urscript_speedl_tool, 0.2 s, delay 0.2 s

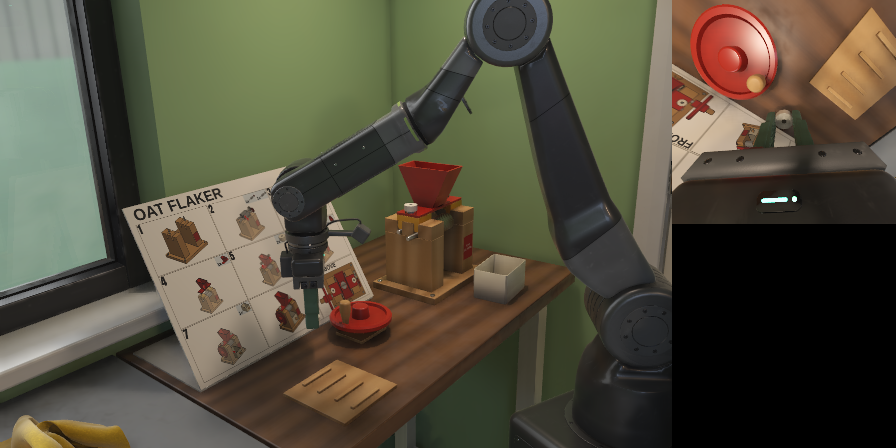R -59 442 909, 0 100 0, 1 0 -100, 23. Base. Camera 503, -1 30 95, 100 5 0

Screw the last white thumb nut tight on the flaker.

speedl(in_tool([-0.002, -0.002, -0.041, 0.00, 0.00, 0.00]), a=5)
rq_move(254)
set_base([0.000, 0.000, 0.00])
